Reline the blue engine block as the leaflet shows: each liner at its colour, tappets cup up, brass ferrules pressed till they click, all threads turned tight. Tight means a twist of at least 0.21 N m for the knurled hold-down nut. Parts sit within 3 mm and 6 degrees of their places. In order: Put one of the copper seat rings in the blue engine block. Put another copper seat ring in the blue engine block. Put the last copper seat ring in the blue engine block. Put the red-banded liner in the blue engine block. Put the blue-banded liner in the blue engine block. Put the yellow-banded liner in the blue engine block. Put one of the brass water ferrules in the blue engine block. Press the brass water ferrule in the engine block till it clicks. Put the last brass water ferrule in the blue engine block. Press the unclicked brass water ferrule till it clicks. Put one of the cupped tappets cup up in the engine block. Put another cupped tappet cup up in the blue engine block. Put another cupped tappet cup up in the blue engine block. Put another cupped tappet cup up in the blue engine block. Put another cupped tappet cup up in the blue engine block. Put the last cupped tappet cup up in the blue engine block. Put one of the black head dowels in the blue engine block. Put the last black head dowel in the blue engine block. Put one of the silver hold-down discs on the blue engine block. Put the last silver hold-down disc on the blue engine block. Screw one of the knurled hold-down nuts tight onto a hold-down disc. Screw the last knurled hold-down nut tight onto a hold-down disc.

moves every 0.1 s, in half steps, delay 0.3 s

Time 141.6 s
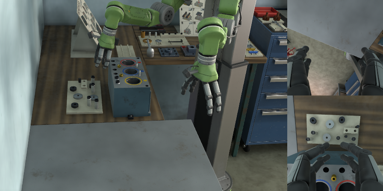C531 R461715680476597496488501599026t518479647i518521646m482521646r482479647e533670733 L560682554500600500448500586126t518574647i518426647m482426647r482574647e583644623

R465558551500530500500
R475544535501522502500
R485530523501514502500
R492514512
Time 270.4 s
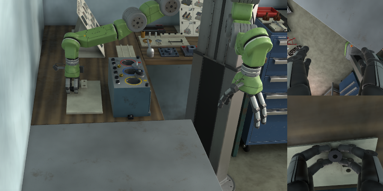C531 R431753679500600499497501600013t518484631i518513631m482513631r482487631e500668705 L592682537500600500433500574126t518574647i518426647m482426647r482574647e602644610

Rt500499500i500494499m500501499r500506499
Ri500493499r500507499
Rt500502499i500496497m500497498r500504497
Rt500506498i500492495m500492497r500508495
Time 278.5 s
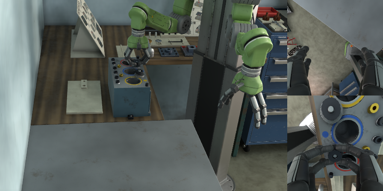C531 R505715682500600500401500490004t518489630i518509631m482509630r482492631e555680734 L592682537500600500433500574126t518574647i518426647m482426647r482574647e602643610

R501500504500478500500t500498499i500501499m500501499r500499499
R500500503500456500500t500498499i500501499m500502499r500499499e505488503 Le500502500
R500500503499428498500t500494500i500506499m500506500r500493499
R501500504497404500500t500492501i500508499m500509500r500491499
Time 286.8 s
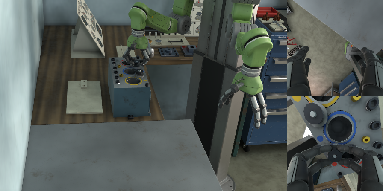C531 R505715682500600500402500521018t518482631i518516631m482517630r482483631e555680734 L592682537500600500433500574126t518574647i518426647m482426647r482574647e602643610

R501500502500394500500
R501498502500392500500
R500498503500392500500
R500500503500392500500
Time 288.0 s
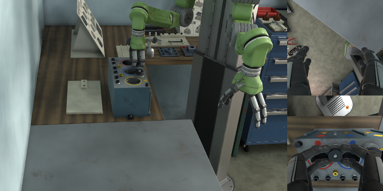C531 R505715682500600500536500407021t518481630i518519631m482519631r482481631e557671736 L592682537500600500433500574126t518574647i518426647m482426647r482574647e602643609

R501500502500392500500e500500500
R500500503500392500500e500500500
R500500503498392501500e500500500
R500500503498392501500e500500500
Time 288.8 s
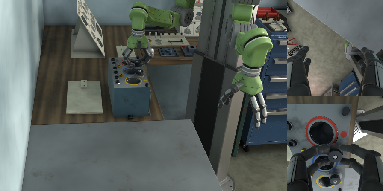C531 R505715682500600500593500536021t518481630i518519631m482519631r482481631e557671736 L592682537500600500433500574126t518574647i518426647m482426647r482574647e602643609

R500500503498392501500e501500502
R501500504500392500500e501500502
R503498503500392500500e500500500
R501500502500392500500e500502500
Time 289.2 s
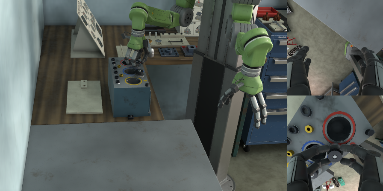C531 R505715682500600500539500592021t518481630i518519631m482519631r482481631e557671736 L592682537500600500433500574126t518574647i518426647m482426647r482574647e602643609

R500500503500392500500
R500500503500390500500e503490500
R500498503497392500500
R501498502497400500500e501492502
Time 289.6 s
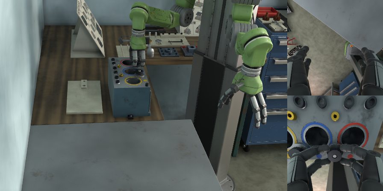C531 R505715682500600500462500593021t518481630i518519631m482519631r482481631e557670736 L592682537500600500433500574126t518574647i518426647m482426647r482574647e602643609

R501500502500436500500
hold
R500498503500496500500
R500498503
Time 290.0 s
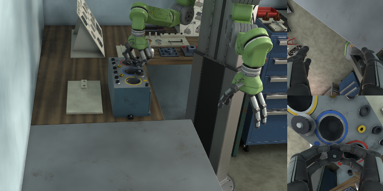C531 R505715682500600500410501543021t518481630i518519631m482519631r482481631e557669736 L592682537500600500433500574126t518574647i518426647m482426647r482574647e602643609

hold
Rt500503500i500497500m500497500r500503500
Rt500505500i500495500m500495500r500505500
R500500503500502500500m500495500r500505500
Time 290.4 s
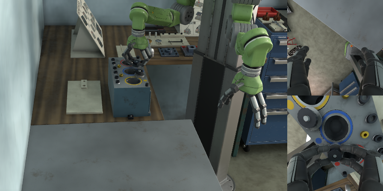C531 R505715682500600500408500539021t518481630i518519631m482519631r482481631e557668736 L592682537500600500433500574126t518574647i518426647m482426647r482574647e602643609

R500500503500504500500t500504500i500495500m500495500r500505500
R500500503500510500500t500498500i500495500m500495500r500505500
R500500503498528501500i500499500m500495500r500502500
R500500503498550501500i500501500m500495500r500499500
R501500502500578500500t500502499i500497498m500497498r500503498
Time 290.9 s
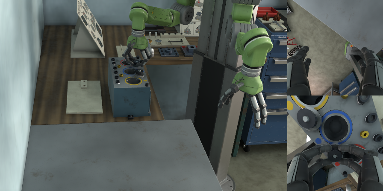C531 R505715682500600500409500541012t518486631i518514631m482513631r482486631e557669736 L592682537500600500433500574126t518574647i518426647m482426647r482574647e602643609

R501500502502598499500t500506497i500492495m500493495r500508495
R501500502500604500500t500509496i500487493m500490493r500513493
R501498502500606500500t500508496
R500498503500608500500t500507497i500489495m500490495r500511495
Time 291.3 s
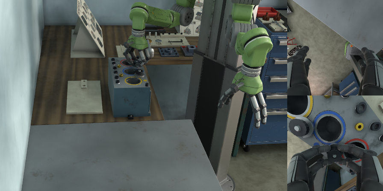C531 R505715682500600500435500576012t518484630i518513630m482510631r482488630e557672736 L592682537500600500433500574126t518574647i518426647m482426647r482574647e602643609

R500498503500608500500t500507497i500489495
R498496501500608500500m500490495r500511495
R498498501500606500500t500508497i500489494m500489494r500512494e496508495
R500498503500606500500
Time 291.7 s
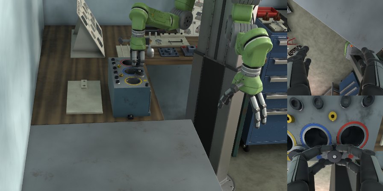C531 R505715682500600500507500600006t518487629i518509629m482508629r482491629e556676735 L592682537500600500433500574126t518574647i518426647m482426647r482574647e602643609

R498498504500606500500e499502498
R498498504500608500500e499498498
R498498504502608499500e499496498
R498500504499608498500e500498497
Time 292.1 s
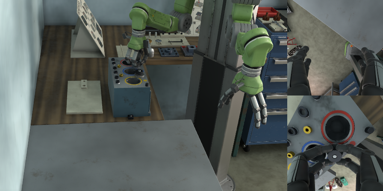C531 R505715682500600500575501566005t518488630i518510630m482508630r482491630e556678735 L592682537500600500433500574126t518574647i518426647m482426647r482574647e602643609

R500500506499608498500e502498499
R500498506500606500500e500498500
R500500506500606500500e500498500
R500498506500606500500e500498500
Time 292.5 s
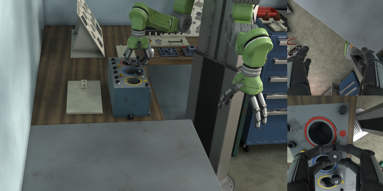C531 R505715682500600499600500493005t518489630i518510630m482508630r482492630e556678734 L592683537500600500433500574126t518574647i518426647m482426647r482574647e602643610

R500498506500608500500e500500500
R500500506500608500500e500500500
R501498504499608498500e503498500
R501498504499608498500
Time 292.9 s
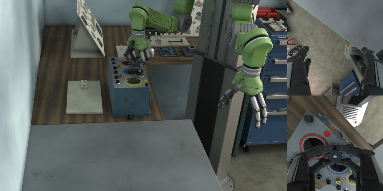C531 R505715682500600500566500425005t518489630i518510630m482508630r482492630e556678734 L592683537500600500433500574126t518574647i518426647m482426647r482574647e602643610

R501500504500608500500e500498500 Le500502500
R501498504500606500500
R501498504500606500500
R501500504500608500500
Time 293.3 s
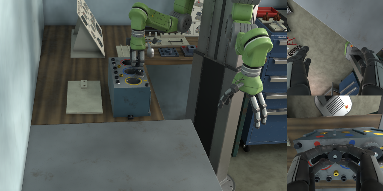C531 R505715682500600500493500400005t518489630i518510630m482508630r482492630e555678734 L592682537500600500433500574126t518574647i518426647m482426647r482574647e602643610

R501500504500608500500
R501498504500606500500
R501498504500606500500
R501500504500608500500
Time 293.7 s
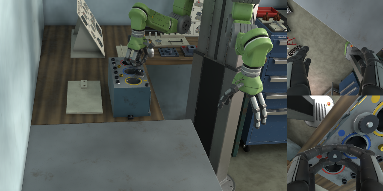C531 R505715682500600500425500434005t518489630i518510630m482508630r482492630e555681734 L592683537500600500433500574126t518574647i518426647m482426647r482574647e602644610

R501500504500600500500
R501498504500564500500
hold
hold
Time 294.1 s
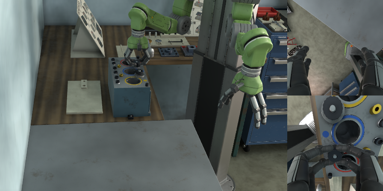C531 R505715682500600500400500506005t518489630i518510630m482508630r482492630e555681734 L592682537500600500433500574126t518574647i518426647m482426647r482574647e602644610

hold
Rt500504498i500494497m500494497r500506497
R500498503498498501500t500499500i500499500m500499500r500501500
R500500503498496501500i500501500m500501500r500499500
R500500503500492500500t500499500i500501500m500501500r500499500
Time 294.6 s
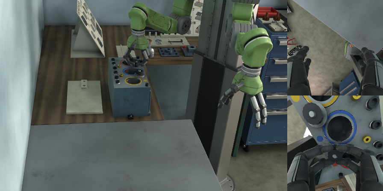C531 R505715682500600500403500525005t518489630i518510630m482508630r482492630e555680734 L592682537500600500433500574126t518574647i518426647m482426647r482574647e602644610

R500500503500476500500t500498499i500502499m500502499r500499499
R500500503500458500500t500497499i500502499m500503499r500498499
R503500503500430500500t500493500i500507500m500509500r500492500
R503500503500406500500t500493501i500507500m500510500r500491499
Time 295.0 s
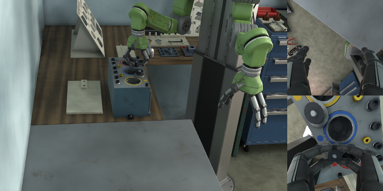C531 R505715682500600500401500516010t518487630i518512631m482510631r482489631e555680734 L592682537500600500433500574126t518574647i518426647m482426647r482574647e602644609

R500500503499394498500i500507500m500510500r500493500
R500500503499392498500t500500501i500502500m500504500r500498500
R500498503498394501500t500502500m500500501
R501498502498392501500i500498500m500498500
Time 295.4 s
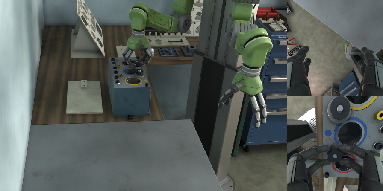C531 R505715682500600500410500456024t518479631i518519630m482519630r482481630e556678734 L592682537500600500433500574126t518574647i518426647m482426647r482574647e602644609

R501498502500392500500m500498500
R500500503500394500500
R500500503498394501500m500499500
R500500503498392501500
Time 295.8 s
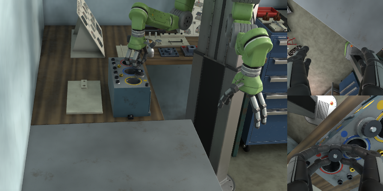C531 R505715682500600500468500405022t518481631i518519630m482520630r482481630e556674735 L592682537500600500433500574126t518574647i518426647m482426647r482574647e602644609

R503500503500392500500e501498502
R501498502500394500500
R501498502500392500500e500500500
R500498503500392500500e500500500
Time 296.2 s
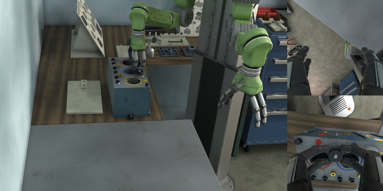C531 R505715682500600500545500410021t518481631i518518630m482519630r482481630e557671736 L592682537500600500433500574126t518574647i518426647m482426647r482574647e602644609

R500500503498392501500
R500500503498392501500e501498502
R503500503500392500500e500504500
R501498502500392500500e499504498
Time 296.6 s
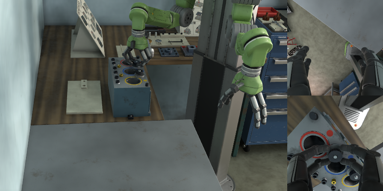C531 R505715682500600500595500468021t518481631i518518630m482519630r482481630e557671736 L592682537500600500433500574126t518574647i518426647m482426647r482574647e602644609

R500498503500392500500
R500500503500394500500e500500500 Le500498500
R500500503498394501500e500508500 Le500496500
R500500503498392501500e500504500
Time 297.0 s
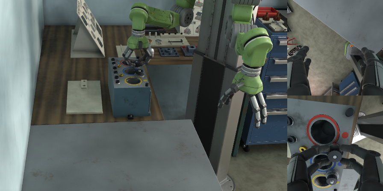C531 R505715682500600500589500545021t518481631i518518630m482519630r482481630e557670736 L592682537500600500433500574126t518574647i518426647m482426647r482574647e602644609

R500500503500392500500e500498500
R503500503500392500500e500500500
R501498502500392500500
R501500502500392500500e500500500
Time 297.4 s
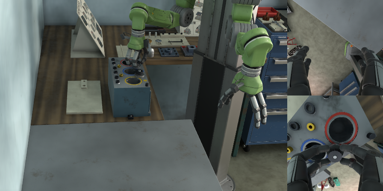C531 R505715682500600500531500595021t518481631i518518630m482519630r482481630e557671736 L592682537500600500433500574126t518574647i518426647m482426647r482574647e602643609

R500500503498392501500e500506500 Le500500500
R500500503498392501500
R500498503500392500500
R501500502500400500500
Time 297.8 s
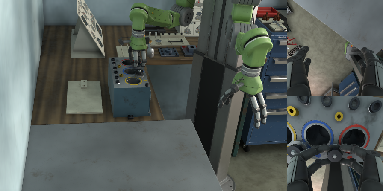C531 R505715682500600500455500589021t518481631i518518630m482519630r482481630e557671736 L592683537500600500433500574126t518574647i518426647m482426647r482574647e602644609

R500498503500436500500
hold
hold
hold
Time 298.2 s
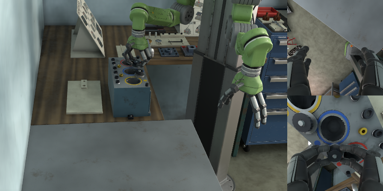C531 R505715682500600500409500542021t518481631i518518630m482519630r482481630e557668736 L592682537500600500433500574126t518574647i518426647m482426647r482574647e602643609

R501500502t500505500i500495500m500495500r500505500
R501500502499502498500
R500500503499504498500m500495500r500505500
R500500503500510500500t500503500i500495500m500495500r500505500
R500500503500528500500t500498500i500495500m500495500r500505500
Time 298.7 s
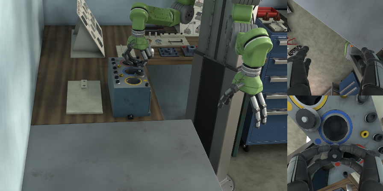C531 R505715682500600500409500541015t518485631i518515630m482516630r482484631e558668736 L592682537500600500433500574126t518574647i518426647m482426647r482574647e602643609

R500500503500550500500i500500501m500495500r500505500
R500500503500578500500t500501498i500498498m500498498r500502498
R501500502500596500500t500505497i500495496m500495496r500505496
R500500503500604500500t500508496i500491494m500492494r500508494
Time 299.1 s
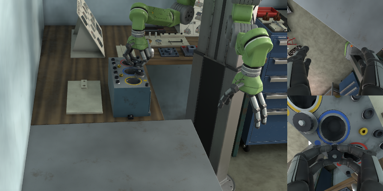C531 R505715682501600500419500559011t518484631i518511631m482511631r482488631e557669736 L592682537500600500433500574126t518574647i518426647m482426647r482574647e602643609

R500498503500606500500i500490495m500491495r500509495
R500498503500608500500t500506497i500490495m500491495r500510494
R500498503500608500500i500492495
R500498503500608500500t500507497i500490495m500490495r500512494
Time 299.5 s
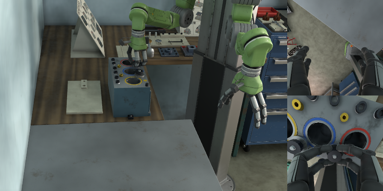C531 R505716682500600500479500598006t518487629i518509629m482509629r482490629e557673736 L592682537500600500433500574126t518574647i518426647m482426647r482574647e602643609

R498498501502606499500r500511495
R498496501502606499500t500507497e493506495
R498498504500606500500i500489494r500511494
R498498504500608500500e500502500
